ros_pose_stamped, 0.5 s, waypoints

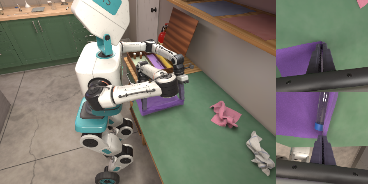R 273 -74 56, 2 -35 -94, 31 -89 34, 2. L 529 7 56, 18 -31 -93, 25 -90 35, 6. Base. Camera 215 -790 812, 2 75 -66, 100 -4 -1
right_pose: {position: {x: 0.2729, y: -0.0744, z: 0.0564}, orientation: {x: 0.971, y: 0.156, z: -0.018, w: 0.178}}
right_gripper: {position: 0.0017}
left_pose: {position: {x: 0.5288, y: 0.0069, z: 0.0562}, orientation: {x: 0.973, y: 0.143, z: 0.068, w: 0.169}}
left_gripper: {position: 0.0059}
base: {forward: 0.0000, left: 0.0000, turn_left: 0.000}

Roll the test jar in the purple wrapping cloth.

right_pose: {position: {x: 0.2659, y: -0.0482, z: 0.0484}, orientation: {x: 0.951, y: 0.163, z: -0.023, w: 0.261}}
right_gripper: {position: 0.0000}
left_pose: {position: {x: 0.5217, y: 0.0332, z: 0.0462}, orientation: {x: 0.955, y: 0.134, z: 0.078, w: 0.251}}
left_gripper: {position: 0.0041}
base: {forward: -0.0001, left: 0.0000, turn_left: 0.000}
